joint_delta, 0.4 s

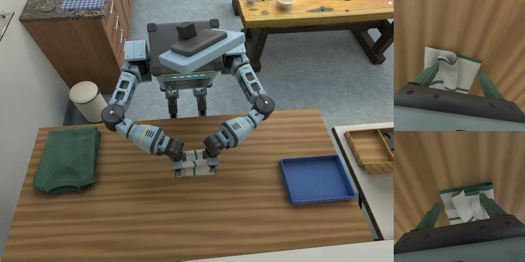R joints 118 24 -97 87 90 -81 -26, 547 -92 47, 0 2 -100, -100 -1 0, 92. L joints 112 21 -88 85 84 -88 -26, 548 74 47, 0 -1 -100, 100 -1 0, 92. Torso joints 375. Base. Camera 985 -55 1172, -49 6 -87, 12 99 1

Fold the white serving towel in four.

R522503488516513504511498 L509507506519504491511495 T498 B500500500
